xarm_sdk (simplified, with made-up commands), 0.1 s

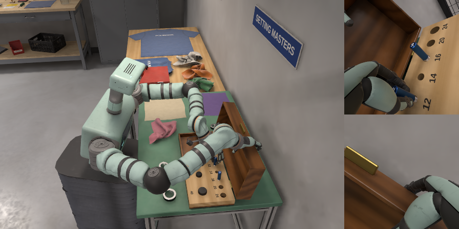R 692 -98 1044, 7 34 -94, 95 25 16, 81, tips 13 -10 103, 18 91 103, 3 90 105. L 573 -56 908, 4 -2 -100, -93 36 -5, 6, tips 12 -31 105, 17 -51 105, 3 -48 105. Base. Camera 539 -955 1847, -14 79 -60, 99 16 -2
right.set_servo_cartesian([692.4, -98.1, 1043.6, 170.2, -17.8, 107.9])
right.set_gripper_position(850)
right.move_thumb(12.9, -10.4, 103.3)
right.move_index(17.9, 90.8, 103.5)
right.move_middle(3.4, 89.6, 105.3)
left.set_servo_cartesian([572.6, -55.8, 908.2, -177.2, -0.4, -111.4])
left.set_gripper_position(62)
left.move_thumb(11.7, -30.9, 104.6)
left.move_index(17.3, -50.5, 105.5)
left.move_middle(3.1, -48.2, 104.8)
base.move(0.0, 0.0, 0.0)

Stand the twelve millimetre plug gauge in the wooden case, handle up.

right.set_servo_cartesian([691.7, -98.6, 1042.3, 170.3, -17.8, 107.7])
right.move_thumb(13.1, -9.9, 103.9)
right.move_index(17.8, 91.0, 103.0)
left.set_servo_cartesian([572.8, -56.2, 906.3, -177.2, -0.4, -111.4])
left.set_gripper_position(0)
left.move_thumb(13.6, -50.8, 96.6)
left.move_index(17.1, -35.5, 99.7)
left.move_middle(3.9, -42.7, 102.0)
